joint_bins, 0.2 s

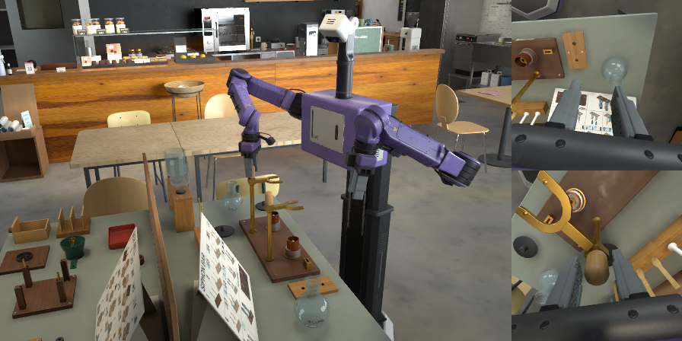R joints 121 42 63 123 82 87 -82, 397 -118 290, -1 0 -100, 78 63 0, 40. L joints 148 104 59 125 -28 -143 54, 363 419 389, 13 -7 -99, 48 88 0, 40. Torso joints 821. Base. Camera 1216 1296 917, -48 -80 -36, -86 52 -2

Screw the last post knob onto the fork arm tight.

130 127 127 128 129 127 71 110 128 128 128 128 128 128 128 108 128 128 128 128
